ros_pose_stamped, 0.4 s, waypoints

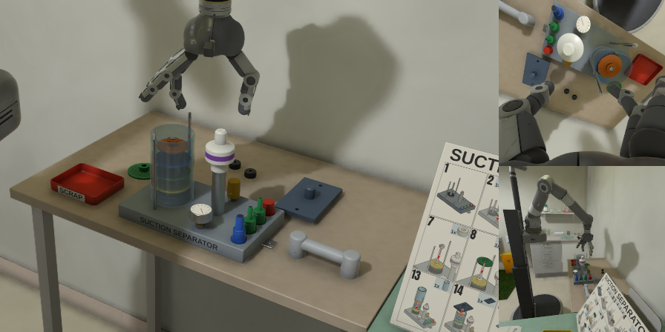R 484 -303 243, 1 -1 -100, -13 99 -1, 102, tips 0 -63 176, 30 125 157, 0 61 178, -30 124 157. Base. Camera -741 -644 782, 86 18 -47, 24 -97 6
pose: {position: {x: 0.4835, y: -0.3027, z: 0.2431}, orientation: {x: -0.065, y: 0.998, z: -0.004, w: 0.002}}
gripper: {position: 0.1016}
thumb: {thumb_x: 0.0000, thumb_y: -0.0634, thumb_z: 0.1758}
index: {index_x: 0.0303, index_y: 0.1247, index_z: 0.1568}
middle: {middle_x: 0.0000, middle_y: 0.0614, middle_z: 0.1780}
ring: {ring_x: -0.0303, ring_y: 0.1244, ring_z: 0.1570}
base: {forward: 0.0000, left: 0.0000, turn_left: 0.000}

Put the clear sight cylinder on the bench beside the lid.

pose: {position: {x: 0.4572, y: -0.2371, z: 0.2231}, orientation: {x: -0.117, y: 0.993, z: 0.000, w: 0.000}}
gripper: {position: 0.1014}
thumb: {thumb_x: 0.0000, thumb_y: -0.0637, thumb_z: 0.1755}
index: {index_x: 0.0303, index_y: 0.1253, index_z: 0.1567}
middle: {middle_x: 0.0000, middle_y: 0.0618, middle_z: 0.1780}
ring: {ring_x: -0.0303, ring_y: 0.1240, ring_z: 0.1577}
base: {forward: -0.0002, left: 0.0000, turn_left: 0.000}
